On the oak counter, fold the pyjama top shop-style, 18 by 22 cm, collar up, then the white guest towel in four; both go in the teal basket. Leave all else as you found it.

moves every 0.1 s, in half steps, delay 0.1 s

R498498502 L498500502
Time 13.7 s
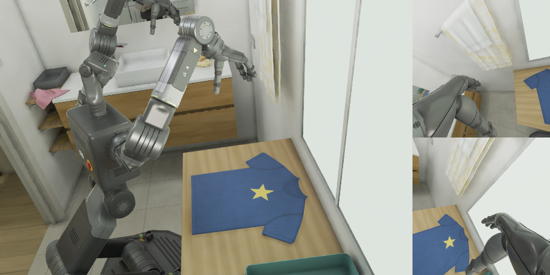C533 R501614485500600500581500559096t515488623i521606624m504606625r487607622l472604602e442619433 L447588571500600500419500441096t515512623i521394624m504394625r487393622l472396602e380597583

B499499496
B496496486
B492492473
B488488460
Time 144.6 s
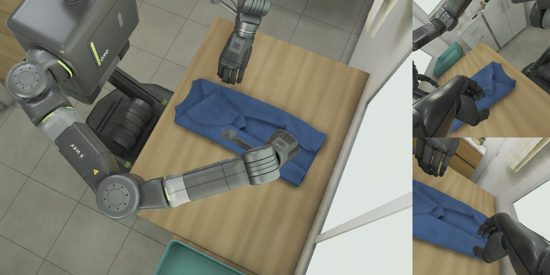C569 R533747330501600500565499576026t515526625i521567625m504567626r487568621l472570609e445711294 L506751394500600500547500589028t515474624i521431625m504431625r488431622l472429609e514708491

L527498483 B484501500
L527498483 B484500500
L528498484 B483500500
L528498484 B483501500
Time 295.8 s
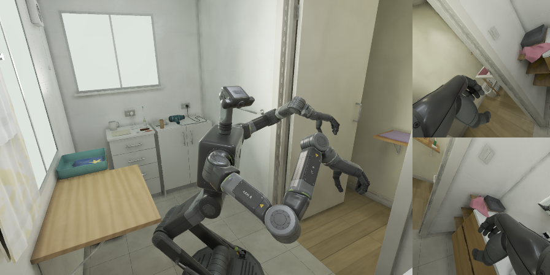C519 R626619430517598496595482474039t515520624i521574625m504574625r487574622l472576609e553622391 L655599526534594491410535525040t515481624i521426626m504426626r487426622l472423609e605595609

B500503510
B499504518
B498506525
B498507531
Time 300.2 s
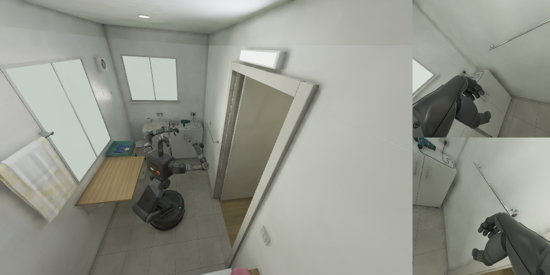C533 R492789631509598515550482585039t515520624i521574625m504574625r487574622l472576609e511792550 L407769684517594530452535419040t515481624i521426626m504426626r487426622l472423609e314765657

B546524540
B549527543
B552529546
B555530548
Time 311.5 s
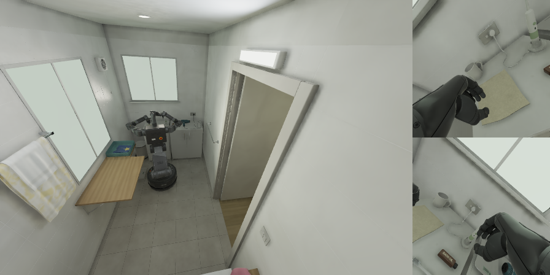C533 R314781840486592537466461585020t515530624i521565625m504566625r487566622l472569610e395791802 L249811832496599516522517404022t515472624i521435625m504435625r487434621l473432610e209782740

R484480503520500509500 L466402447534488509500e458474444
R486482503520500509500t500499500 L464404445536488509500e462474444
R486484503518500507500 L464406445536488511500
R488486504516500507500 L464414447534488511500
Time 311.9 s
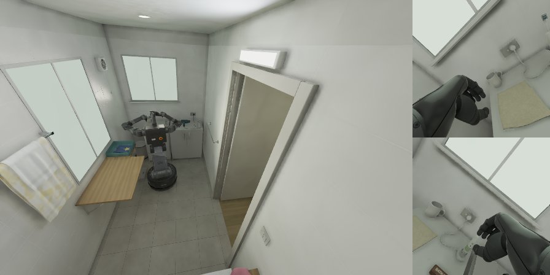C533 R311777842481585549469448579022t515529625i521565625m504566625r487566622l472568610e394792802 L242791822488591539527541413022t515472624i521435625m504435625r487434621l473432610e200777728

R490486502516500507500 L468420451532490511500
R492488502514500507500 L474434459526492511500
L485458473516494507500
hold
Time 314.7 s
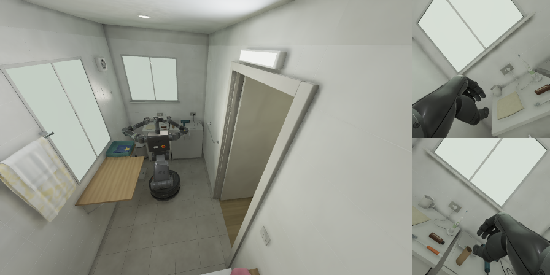C533 R352774795485579560480438576022t515528625i521565625m504566625r487566622l472568610e429794748 L275775774484579559520561424022t515472624i521435625m504435625r487434621l473432610e222774687

B432489478
B429489477
B428489477
B427488476
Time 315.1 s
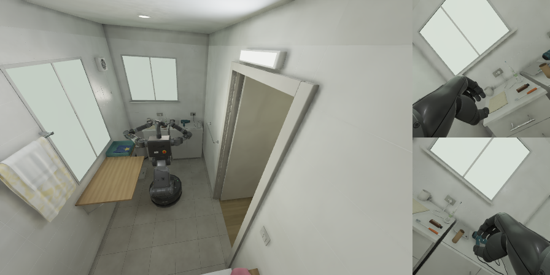C533 R373775767489579560485439577022t515528625i521565625m504566625r487566622l472568610e447794715 L295775751488579560515561422022t515472624i521435625m504435625r487434622l473432610e236774668

B428488476
B427488477
B427489477
B426489476
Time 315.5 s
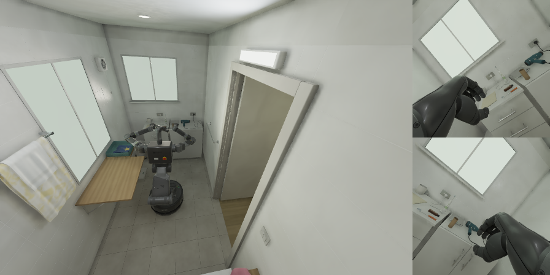C533 R394775735493579561491439578022t515528625i521565625m504566625r487566622l472568610e463794678 L315775725493579561509561421022t515472624i521435625m504435625r487434621l473432610e250774646

B429489477
B430488477
B431488478
B433489478
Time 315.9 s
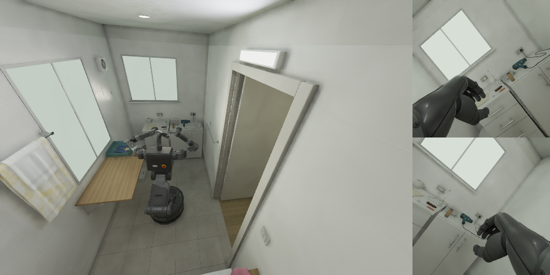C533 R411775702497579562497438579022t515528625i521565625m504566625r487566622l472568610e477794640 L332775698497579561504561421022t515472624i521435625m504435625r487434622l473432610e262774624

B436490479
B437490480
B442491481
B445491482
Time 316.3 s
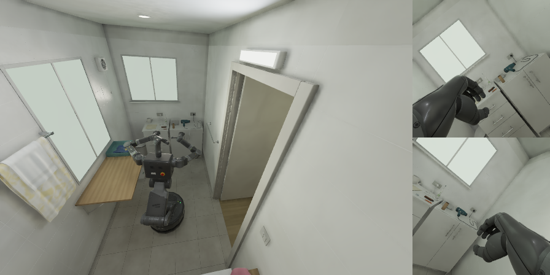C533 R425774671501579562501438579022t515528625i521565625m504566625r487566622l472568610e487794605 L346775672501579561499561421022t515472624i521435625m504435625r487434621l473432610e271775602

B447491483
B452492485
B456493486
B461493487
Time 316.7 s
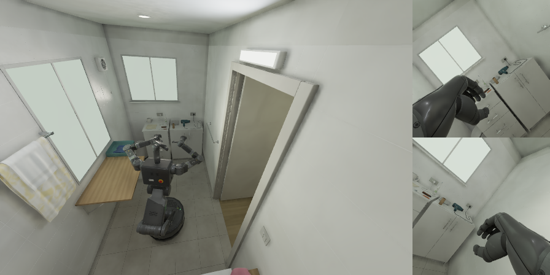C533 R435775647504579561505438579022t515528625i521565625m504566625r487566622l472568610e493794577 L356775652504579561495561421022t515472624i521435625m504435625r487434622l473432610e278775585

B466494489
B471495490
B476496492
B481497494
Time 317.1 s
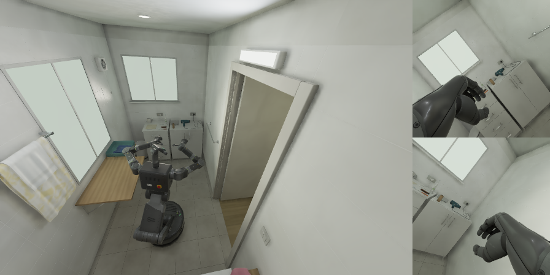C533 R440775631506579561508438578022t515528625i521565625m504566625r487566622l472568610e497794557 L361775638506579561492561421022t515472624i521435625m504435625r487434621l473432610e282775574

B486497496
B491498497
hold
B500499496
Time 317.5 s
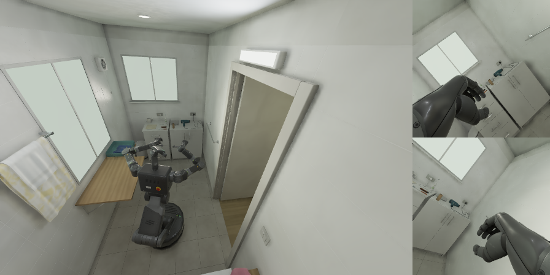C533 R442774625507579561509438578022t515528625i521565625m504566625r487566622l472568610e498794549 L363775633507579561491561421022t515472624i521435625m504435625r487434621l473432610e283775568

B500498489
B500497480
B500495472
B500493465
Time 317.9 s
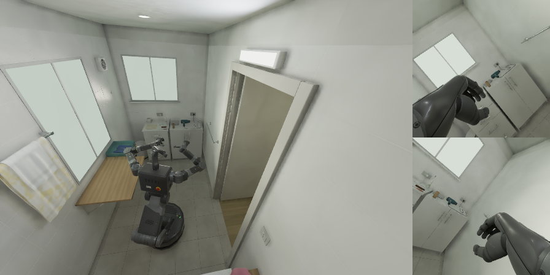C533 R449775623510579561512439578022t515528625i521565625m504566625r487566622l472568610e501794545 L370775634509579560488561422022t515472624i521435625m504435625r487434621l473432610e287775572

B500491458
B500490451
B499489444
B499488438
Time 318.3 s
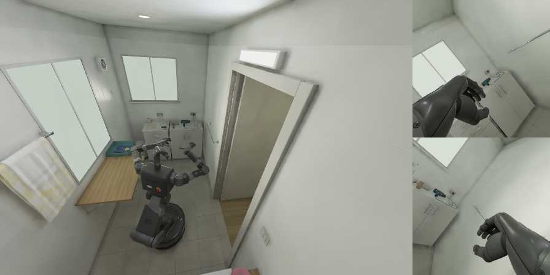C533 R471775613518579559523438576022t515528625i521565625m504566625r487566622l472568610e511794530 L394775635517579559478561424022t515472624i521435625m504435625r487434622l473432610e301774583

B499487434
B499486429
B499485424
B499485422
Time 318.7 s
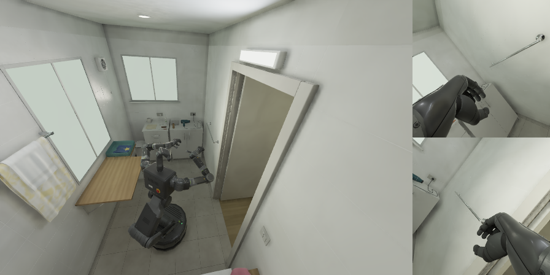C533 R501775591530579554538438569022t515528625i521565625m504566625r487566622l472568610e523794504 L430775629529579554462561430022t515472624i521435625m504435625r487434622l473432610e328774597

B499484419
B499484417
B499484416
B499484417
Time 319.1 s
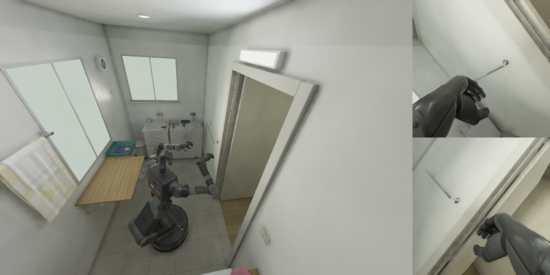C533 R530775559542579545554438558022t515528625i521565625m504566625r487566622l472568610e529794469 L471775612541579545446561442022t515472624i521435625m504435625r487434621l473432610e363774606

B499484419
B498484421
B498485422
B499485425
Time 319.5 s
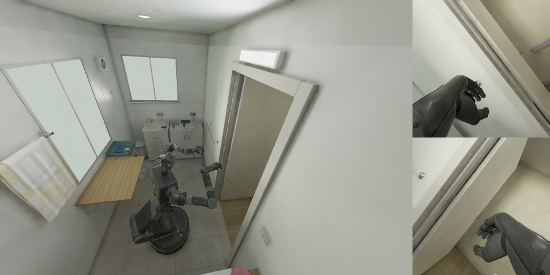C533 R550775520551579534566439543022t515528625i521565625m504566625r487566622l472568610e527794433 L506775586551579534434561456022t515472624i521435625m504435625r487434621l473432610e400774607

B500486430
B499487434
B499489440
B500490446
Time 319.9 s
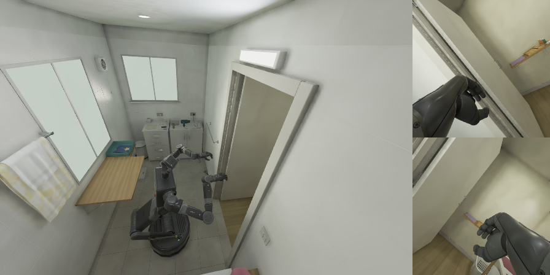C533 R559775484557579522574439528022t515528625i521565625m504566625r487566622l472568610e519794402 L530775558557579522426561471022t515472624i521435625m504435625r487434622l473432610e432774600

B500490451
B499492459
B499493467
B500495474
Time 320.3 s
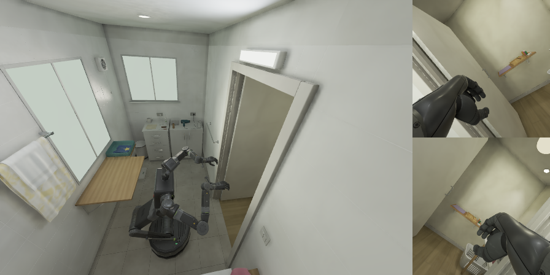C533 R561775460560579514577439518022t515528625i521565625m504566625r487566622l472568610e509794383 L542775537559579514423561482022t515472624i521435625m504435625r487434621l473432610e452774592

B500497481
B500498490
hold
hold
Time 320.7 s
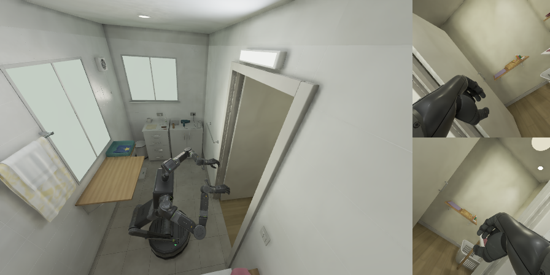C533 R561775451561579511578438514022t515528625i521565625m504566625r487566622l472568610e504794376 L546775529560579511422561485022t515472624i521435625m504435625r487434622l473432610e460774587

hold
Le504510496
Le512540490
L498498498e521564483
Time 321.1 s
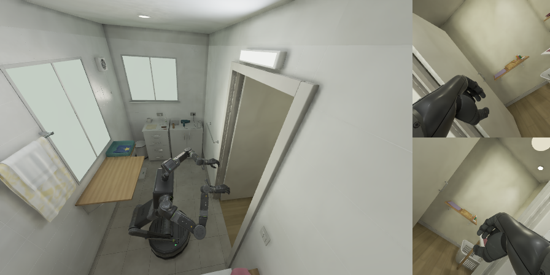C533 R561775452561579511577438514022t515528625i521565625m504566625r487566622l472568610e504794376 L545775530560579511422561485022t515472624i521435625m504435625r487434621l473432610e460775587

Le525574475
Le525574471
Le525574463
Le526574457
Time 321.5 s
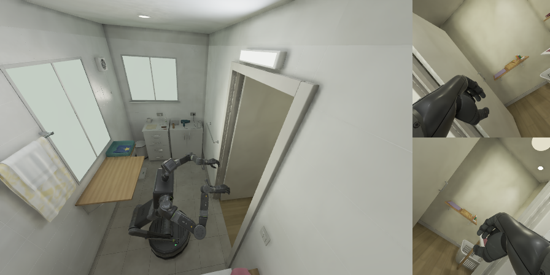C533 R561775452561579511578438514022t515528625i521565625m504566625r487566622l472568610e504794376 L546775529560579511422561485022t515472624i521435625m504435625r487434621l473432610e465789583

Le524574451
Le524574441
Le525570435
Le525566429
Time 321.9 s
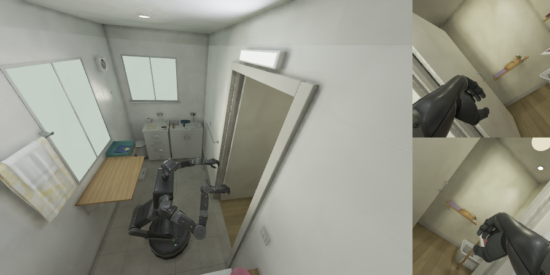C533 R561775452561579511577438514022t515528625i521565625m504566625r487566622l472568610e504794376 L545775529560579511422561485022t515472624i521435625m504435625r487434622l473432610e470804573

Le523562421
Le521556415
Le520550411
L498498500e518542407
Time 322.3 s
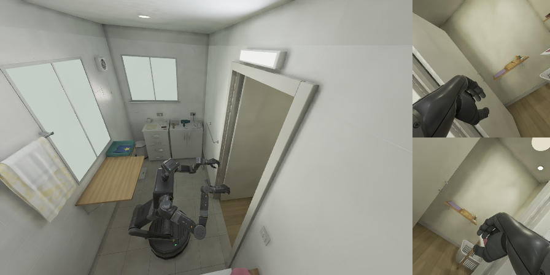C533 R561775452561579511578438514022t515528625i521565625m504566625r487566622l472568610e504794376 L546775529560579511422561485022t515472624i521435625m504435625r487434622l473432610e474817556

Le516536401
Le514526398
Le509516426
hold
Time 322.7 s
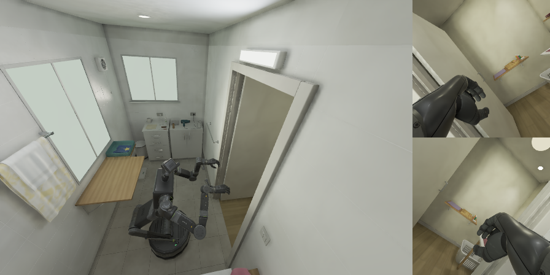C533 R561775451561579511578438514022t515528625i521565625m504566625r487566622l472568610e504794376 L546775529560579511422561486022t515472624i521435625m504435625r487434622l473432610e477825536

hold
hold
L498498502
hold
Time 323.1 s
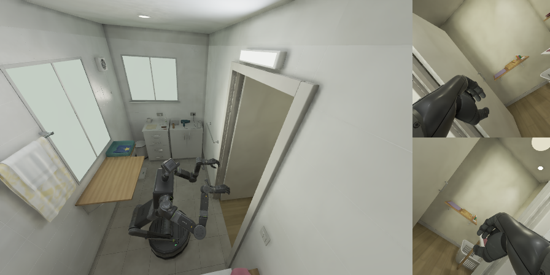C533 R561775451561579511578438514022t515528625i521565625m504566625r487566622l472568610e504794376 L546775529560579511422561485022t515472624i521435625m504435625r487434622l473432610e478826532

Re502516512
Re501544532
R498498502e500566552
Re497570564
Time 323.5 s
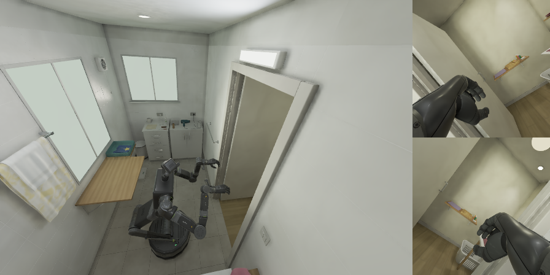C533 R561775451560579511578438514022t515528625i521565625m504566625r487566622l472568610e504798379 L546775529560579511422561486022t515472624i521435625m504435625r487434622l473432610e478826532

Re495570570
Re491564576
Re487558582
Re485552585
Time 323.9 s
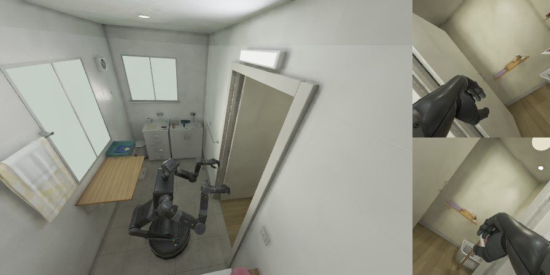C533 R561775452560579512578439514022t515528625i521565625m504566625r487566622l472568610e503812393 L546775529560579511422561485022t515472624i521435625m504435625r487434621l473432610e478826532

Re480546589
Re478538591
Re477530585
Re484518555
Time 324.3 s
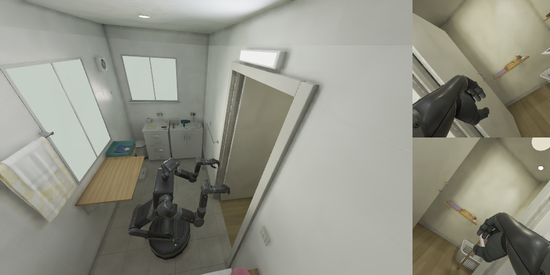C533 R561775452560579512578439514022t515528625i521565625m504566625r487566622l472568610e500822411 L546775529560579511422561485022t515472624i521435625m504435625r487434621l473432610e478826532

hold
R498498498
hold
hold
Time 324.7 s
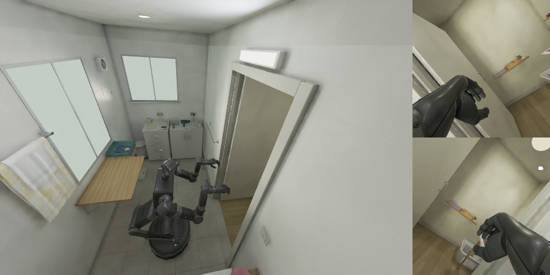C533 R561775452561579511578438514022t515528625i521565625m504566625r487566622l472568610e498824418 L546775529560579511422561485022t515472624i521435625m504435625r487434621l473432610e478826532

hold
B503500499
B511501499
B520503499
B529504499
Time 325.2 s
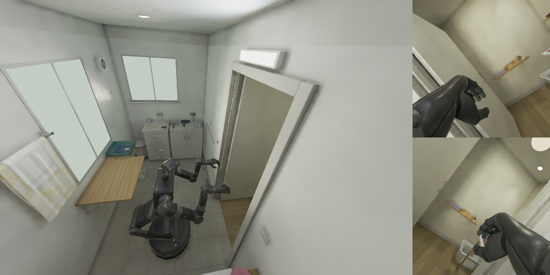C533 R562774451561578511577438514022t515528625i521565625m504566625r487566622l472568610e499824419 L547775529560579511422561486022t515472624i521435625m504435625r487434621l473432610e480826533

B537504499
B545505499
L502500500 B550506499
B555507498
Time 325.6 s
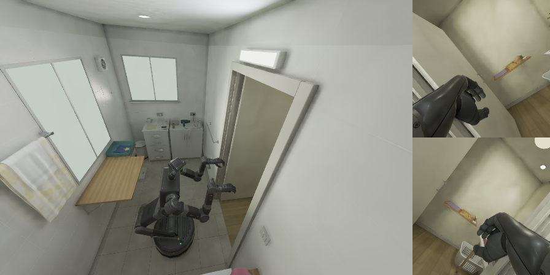C533 R577775456561579511577438514022t515528625i521565625m504566625r487566622l472568610e514824423 L562775533560579511422561486022t515472624i521435625m504435625r487434621l473432610e495826537

B557507498
B560508498
B561508498
B561507498
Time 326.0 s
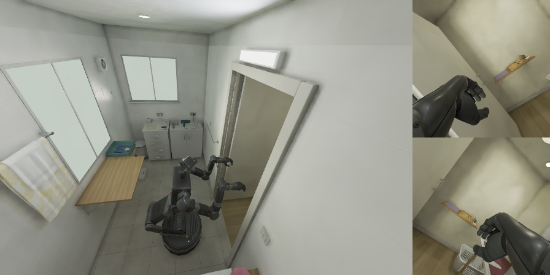C533 R601775462561579510578438514022t515528625i521565625m504566625r487566622l472568610e538824429 L587775540560579511422561486022t515472624i521435625m504435625r487434621l473432610e519826543

B559507498
B555507498
B551506498
B544505499
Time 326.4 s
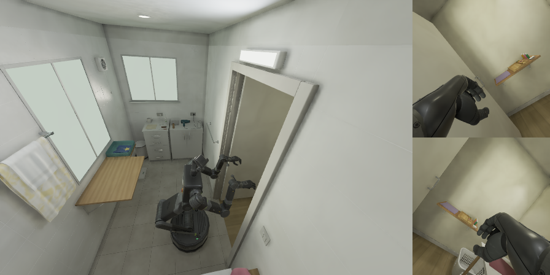C533 R626775468561579510578439513022t515528625i521565625m504566625r487566622l472568610e563824435 L613775546560579510422561487022t515472624i521435625m504435625r487434621l473432610e545826550

B537504499
B530504499
B521503499
B512502499
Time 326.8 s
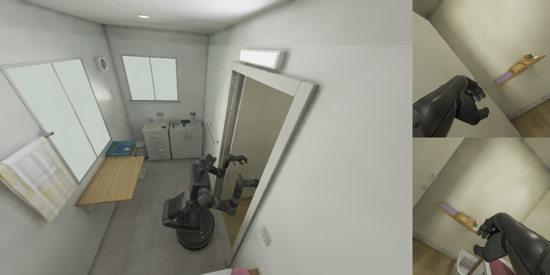C533 R643775471561579510578439513022t515528625i521565625m504566625r487566622l472568610e579824439 L629775550560579510422561487022t515472624i521435625m504435625r487434621l473432610e561826554

B505500500
B503500500
B507500500
B512500500
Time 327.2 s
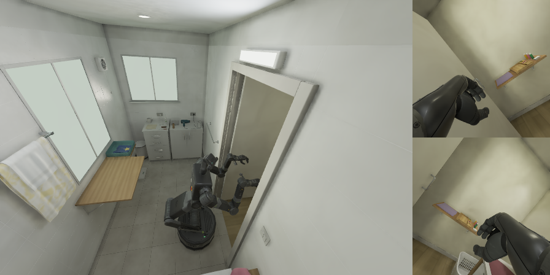C533 R645774472561579510578438513022t515528625i521565625m504566625r487566622l472568610e582824440 L632775550561579510422561487022t515472624i521435625m504435625r487434621l473432610e565826555

B517500500
B522500500
B526500500
B530501500
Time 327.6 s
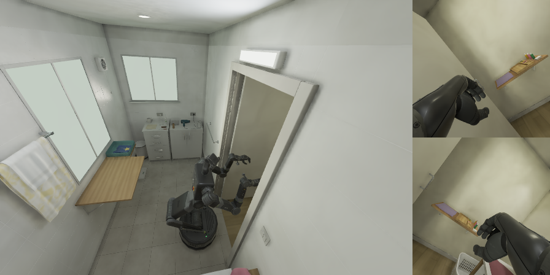C533 R653775473561579510578438513022t515528625i521565625m504566625r487566622l472568610e589824441 L639775551560579510422561487022t515472624i521435625m504435625r487434622l473432610e572826556

B534501500
B538501500
B541500500
B545500499
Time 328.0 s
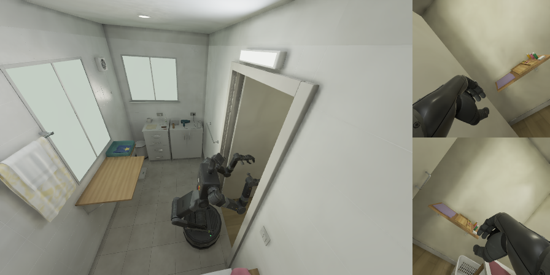C533 R667775476561579510578438513022t515528625i521565625m504566625r487566622l472568610e603824443 L653775554560579510422561487022t515472624i521435625m504435625r487434622l473432610e586826558

B549500499
B552501500
B554501500
B557501500
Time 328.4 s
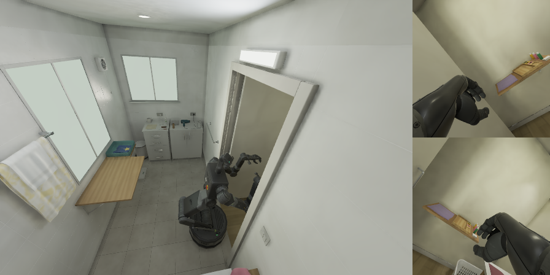C533 R688775478561579510578438513022t515528625i521565625m504566625r487566622l472568610e624824446 L674775556560579510422561487022t515472624i521435625m504435625r487434621l473432610e607826561

B560501500
B561501500
B563501499
B564501499
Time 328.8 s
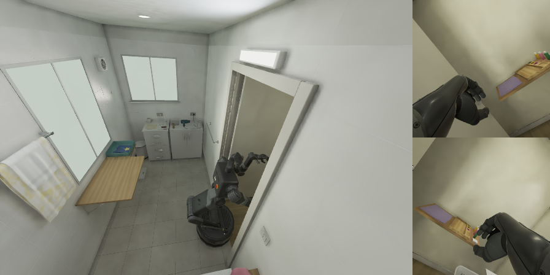C533 R713775482561579510578438513022t515528625i521565625m504566625r487566622l472568610e649824450 L700775560560579510422561487022t515472624i521435625m504435625r487434622l473432610e632826565

B566501500
B567501500
B566501500
B567501499
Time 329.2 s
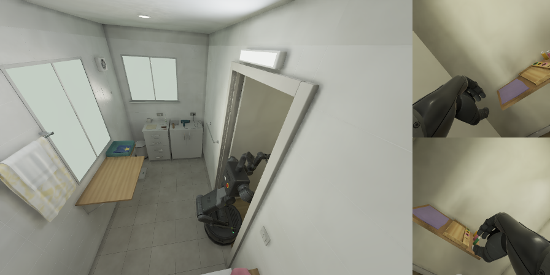C533 R741775486561579510578438512022t515528625i521565625m504566625r487566622l472568610e677824454 L728775565560579510422561487022t515472624i521435625m504435625r487434622l473432610e660826569

B567500500
B566500500
B565501500
B563501499
